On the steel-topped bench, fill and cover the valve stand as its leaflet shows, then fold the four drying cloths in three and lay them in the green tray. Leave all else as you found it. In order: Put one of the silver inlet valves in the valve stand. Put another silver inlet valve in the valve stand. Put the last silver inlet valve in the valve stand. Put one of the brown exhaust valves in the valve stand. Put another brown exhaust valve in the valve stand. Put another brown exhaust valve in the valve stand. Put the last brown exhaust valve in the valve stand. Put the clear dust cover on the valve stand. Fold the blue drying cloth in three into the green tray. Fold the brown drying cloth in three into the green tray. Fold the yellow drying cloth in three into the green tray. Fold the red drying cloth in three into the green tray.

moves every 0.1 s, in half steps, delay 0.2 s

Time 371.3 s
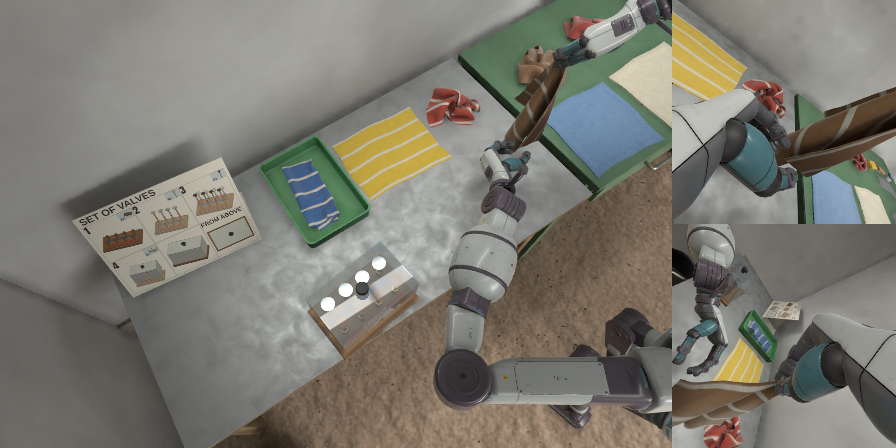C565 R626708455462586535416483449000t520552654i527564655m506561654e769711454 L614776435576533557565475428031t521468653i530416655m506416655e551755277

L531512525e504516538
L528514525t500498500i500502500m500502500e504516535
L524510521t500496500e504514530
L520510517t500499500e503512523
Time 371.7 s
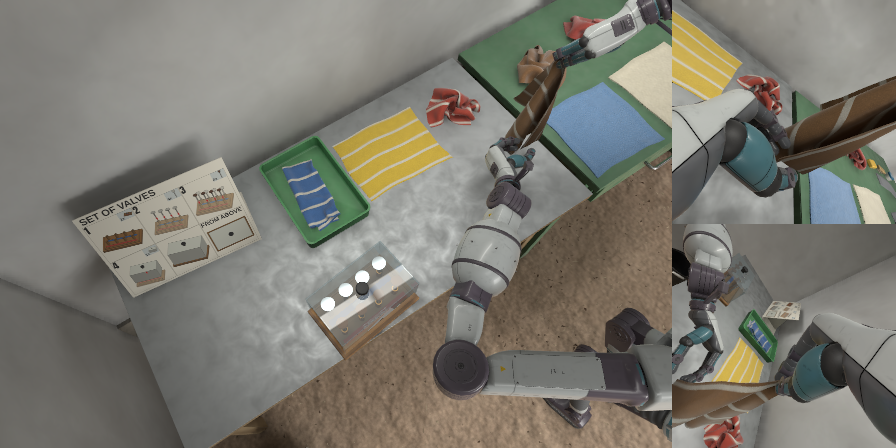C565 R626708455462586535415483449000t520552654i527564655m506561654e769711454 L619779439576533557565475428031t521468653i530416655m506416655e552758284

L514506511e503510517
L510504507t501493499i500506499m500503499
Lt500499500i500502500m500502500
Lt500498500i500502500
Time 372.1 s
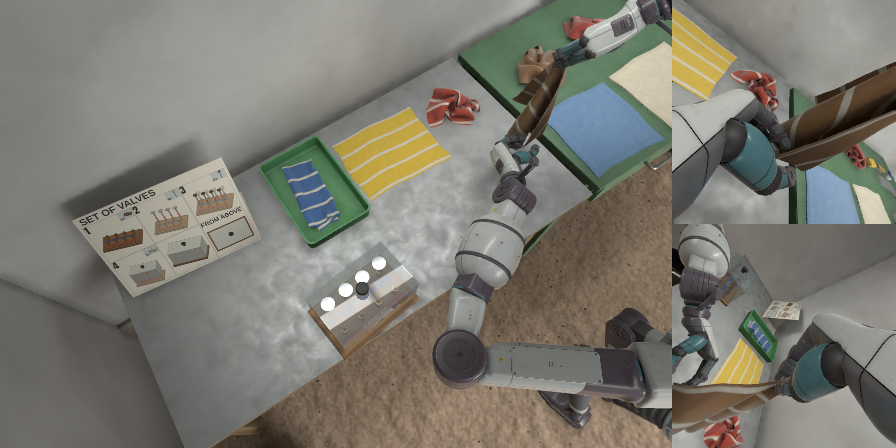C565 R626708455462586535416483449000t520552654i527564655m506561654e769711454 L623780442576533557565475428028t521466653i530418655m506418655e552760288

Lt500493498i500505499m500503499
Lt500499500i500502500m500502500
Lt500497500i500504500m500505500
Li500503501
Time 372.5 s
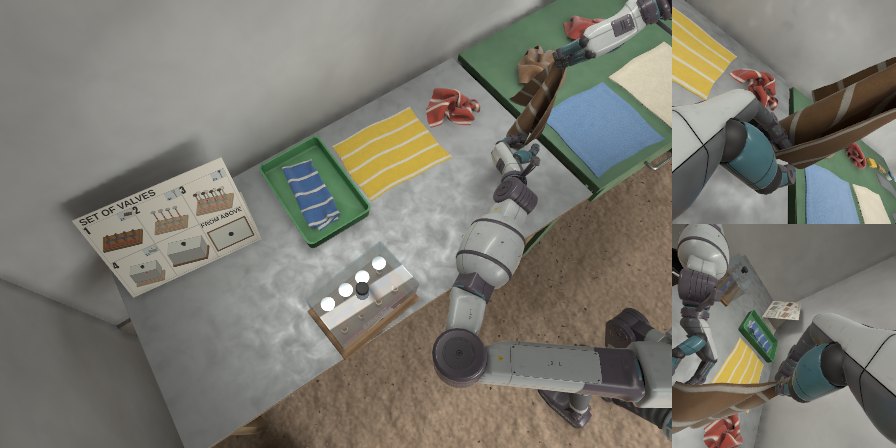C565 R626708455462586535416483449000t520552654i527564655m506561654e769711454 L623780442576533557565475428017t522460652i530423654m506421654e552760288

Lt500498501m500505500
Lt500497501i500505500m500505500
Lt500497500i500506500m500505500
Lt500495500i500506500m500505500
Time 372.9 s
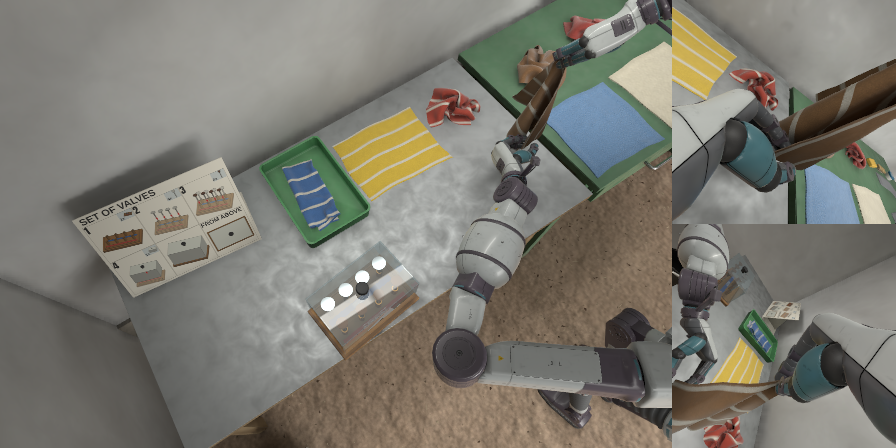C565 R626708455462586535416483449000t520552654i527564655m506561654e769711454 L623780442576533557565475428012t522459653i530427655m506426654e552760288

Lt500495500i500506500m500505500
Li500506500m500505500
Lt500495500i500506499m500505500
Lt500495500i500506499m500505500
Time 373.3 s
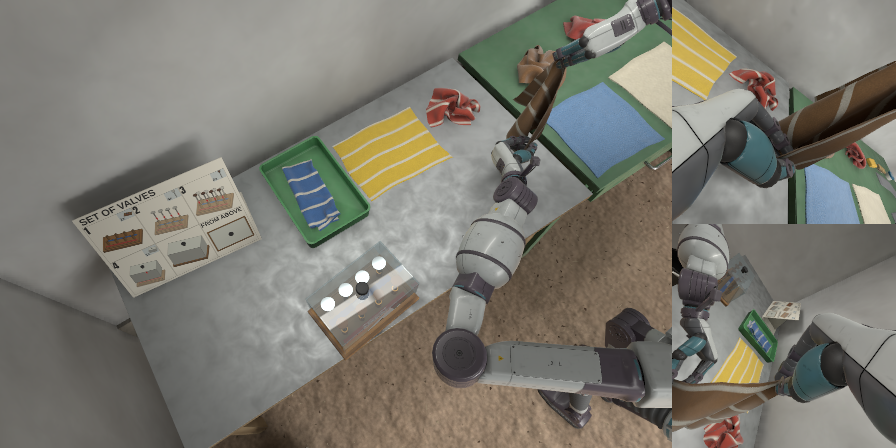C565 R626708455462586535416483449000t520552654i527564655m506561654e769711454 L623780442576533557565475428001t522454653i530433655m506432655e552760288

Lt500494500m500505500
Lt500493498i500506498m500502499
Lt502481493i499515494m500505497
Lt503470488i499522491m501509495
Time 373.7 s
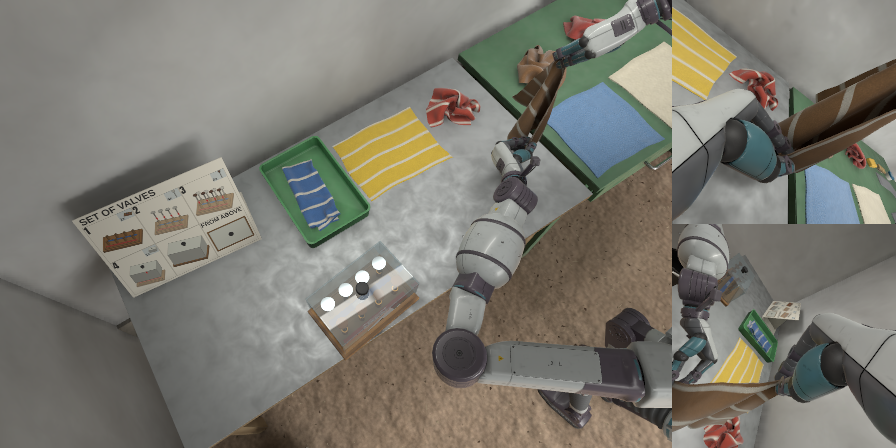C565 R626708455462586535416483449000t520552654i527564655m506561654e769711454 L623780442576533557565475428000t521453655i530435656m506438655e552760288

Lt504467486i498524490m501510495
hold
hold
Lm501507496
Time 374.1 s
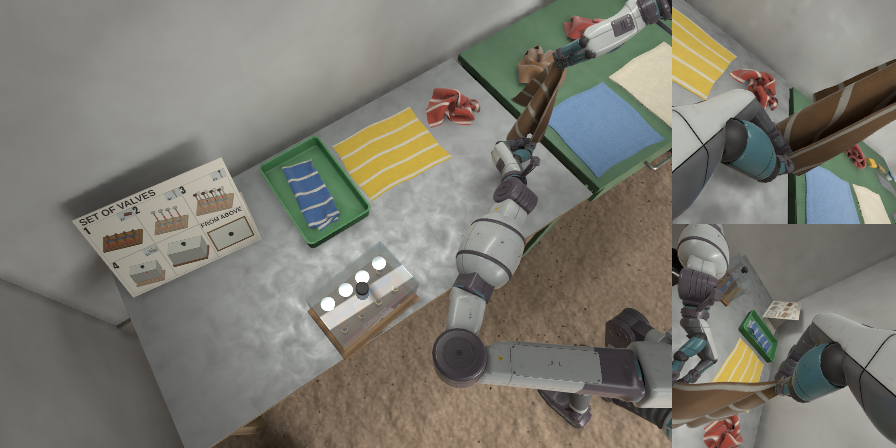C565 R626708455462586535416483449000t520552654i527564655m506561654e769711454 L623780442576533557565475428000t521452654i529438655m506440653e552760288

hold
hold
hold
hold
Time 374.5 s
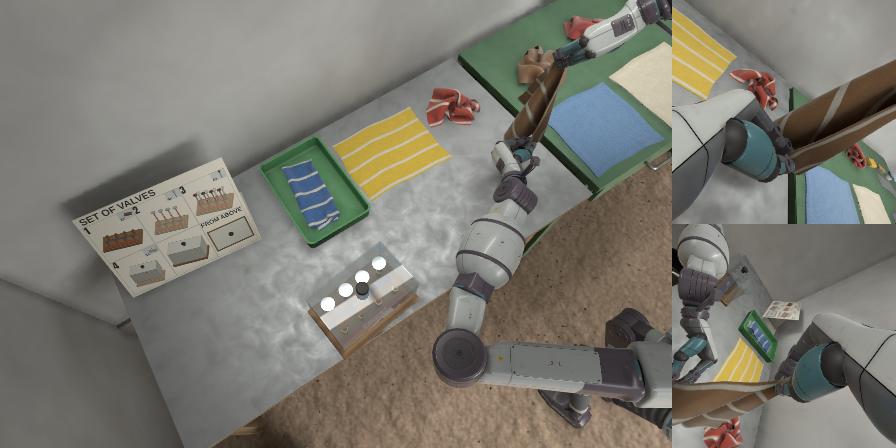C565 R626708455462586535416483449000t520552654i527564655m506561654e769711454 L623780442576533557565475428000t522452654i531438655m506441653e552760288

hold
hold
hold
hold
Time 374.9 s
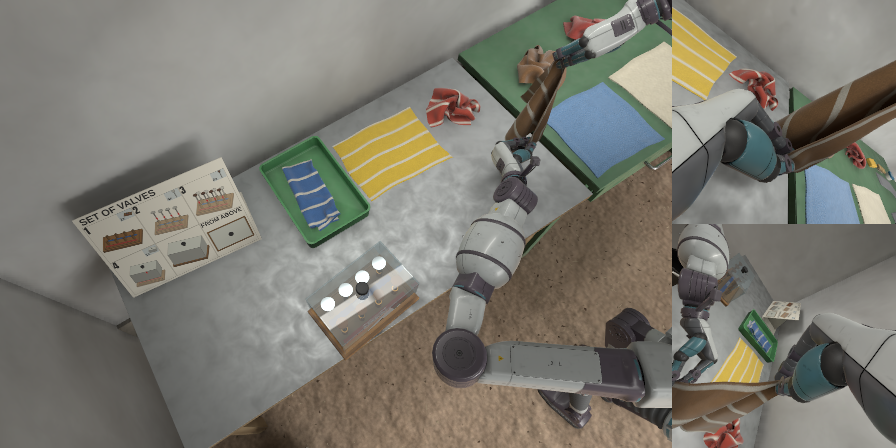C565 R626708455462586535416483449000t520552654i527564655m506561654e769711454 L623780442576533557565475428000t522452654i531438655m506441653e552760288

hold
hold
hold
hold
